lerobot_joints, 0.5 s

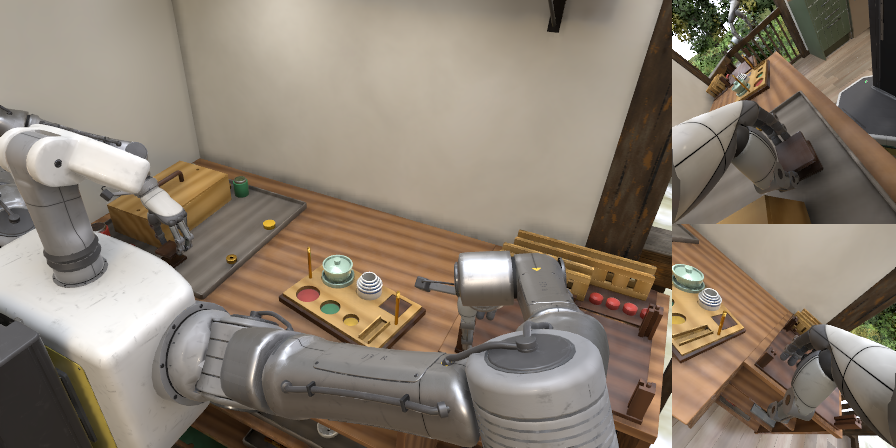R joints 42 122 -56 122 -82 31 -163, 447 -441 176, 0 0 -100, 100 9 0, 70, tips 12 8 134, 25 94 136, 6 94 135, -11 94 131. L joints 89 89 -106 117 137 -44 -75, 485 345 53, 0 -2 -100, -1 100 -2, 49, tips 13 -17 134, 26 -82 135, 7 -82 135, -11 -43 66. Torso joints 642. Base. Camera -247 -572 866, 71 41 -57, 49 -87 -2
{"right_j1.pos": 42.1, "right_j2.pos": 121.5, "right_j3.pos": -56.2, "right_j4.pos": 122.1, "right_j5.pos": -81.8, "right_j6.pos": 31.5, "right_j7.pos": -162.6, "right_grip.pos": 67, "right_thumb_x.pos": 11.6, "right_thumb_y.pos": 7.9, "right_thumb_z.pos": 133.9, "right_index_x.pos": 24.7, "right_index_y.pos": 94.1, "right_index_z.pos": 135.7, "right_middle_x.pos": 6.4, "right_middle_y.pos": 93.5, "right_middle_z.pos": 135.3, "right_ring_x.pos": -11.3, "right_ring_y.pos": 94.2, "right_ring_z.pos": 131.3, "left_j1.pos": 88.8, "left_j2.pos": 89.5, "left_j3.pos": -106.5, "left_j4.pos": 116.7, "left_j5.pos": 137.4, "left_j6.pos": -43.6, "left_j7.pos": -75.0, "left_grip.pos": 47, "left_thumb_x.pos": 13.1, "left_thumb_y.pos": -17.0, "left_thumb_z.pos": 133.9, "left_index_x.pos": 25.9, "left_index_y.pos": -82.3, "left_index_z.pos": 135.4, "left_middle_x.pos": 6.6, "left_middle_y.pos": -82.5, "left_middle_z.pos": 135.0, "left_ring_x.pos": -10.9, "left_ring_y.pos": -43.5, "left_ring_z.pos": 65.8, "t1.pos": 642.3, "forward.pos": 0.0, "left.pos": 0.0, "turn_left.pos": 0.0}

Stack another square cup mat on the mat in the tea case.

{"right_j1.pos": 42.0, "right_j2.pos": 121.4, "right_j3.pos": -56.2, "right_j4.pos": 122.1, "right_j5.pos": -82.0, "right_j6.pos": 31.5, "right_j7.pos": -162.5, "right_grip.pos": 67, "right_thumb_x.pos": 11.4, "right_thumb_y.pos": 7.4, "right_thumb_z.pos": 133.8, "right_index_x.pos": 24.6, "right_index_y.pos": 94.1, "right_index_z.pos": 135.7, "right_middle_x.pos": 6.5, "right_middle_y.pos": 93.4, "right_middle_z.pos": 135.3, "right_ring_x.pos": -11.3, "right_ring_y.pos": 94.4, "right_ring_z.pos": 131.3, "left_j1.pos": 101.6, "left_j2.pos": 89.8, "left_j3.pos": -107.8, "left_j4.pos": 126.5, "left_j5.pos": 129.0, "left_j6.pos": -38.4, "left_j7.pos": -47.8, "left_grip.pos": 33, "left_thumb_x.pos": 14.1, "left_thumb_y.pos": -32.2, "left_thumb_z.pos": 131.8, "left_index_x.pos": 25.4, "left_index_y.pos": -75.0, "left_index_z.pos": 134.5, "left_middle_x.pos": 6.1, "left_middle_y.pos": -74.2, "left_middle_z.pos": 133.2, "left_ring_x.pos": -10.9, "left_ring_y.pos": -45.2, "left_ring_z.pos": 60.8, "t1.pos": 643.0, "forward.pos": -0.2, "left.pos": 0.1, "turn_left.pos": 0.0}
